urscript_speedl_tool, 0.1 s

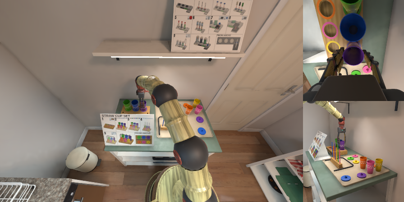R -85 768 653, 0 100 0, 4 0 100, 64. Base. Camera 915, 0 75 67, 100 0 0

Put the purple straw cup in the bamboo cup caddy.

speedl(in_tool([0.000, 0.000, 0.000, 0.00, 0.00, 0.00]), a=5)
rq_move(95)
set_base([0.000, 0.000, 0.00])
